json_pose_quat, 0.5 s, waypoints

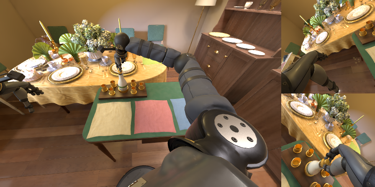R 656 -291 1022, -1 0 -100, 97 -24 -1, 13, tips 15 32 124, 24 61 125, 5 59 125, -10 43 56, -22 42 51. L 641 160 1023, 0 0 -100, -97 26 0, 96, tips 15 12 123, 21 -106 124, 4 -106 125, -13 -107 122, -28 -104 102. Base. Head -38 45. Camera 115 -50 1357, 56 -43 -71, -61 -79 0
{"right": {"position": [0.656, -0.291, 1.022], "rotation": [0.003, -0.789, -0.615, 0.002], "gripper": 0.013, "thumb": [0.015, 0.032, 0.124], "index": [0.024, 0.061, 0.125], "middle": [0.005, 0.059, 0.125], "ring": [-0.010, 0.043, 0.056], "little": [-0.022, 0.042, 0.051]}, "left": {"position": [0.641, 0.160, 1.023], "rotation": [0.002, 0.609, -0.793, 0.001], "gripper": 0.096, "thumb": [0.015, 0.012, 0.123], "index": [0.021, -0.106, 0.124], "middle": [0.004, -0.106, 0.125], "ring": [-0.013, -0.107, 0.122], "little": [-0.028, -0.104, 0.102]}, "base": [0.000, 0.000, 0.000], "head": [-0.662, 0.786]}

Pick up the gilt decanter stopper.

{"right": {"position": [0.654, -0.290, 1.020], "rotation": [-0.015, -0.789, -0.615, -0.007], "gripper": 0.000, "thumb": [0.018, 0.053, 0.117], "index": [0.021, 0.047, 0.121], "middle": [0.005, 0.050, 0.121], "little": [-0.021, 0.041, 0.051]}}
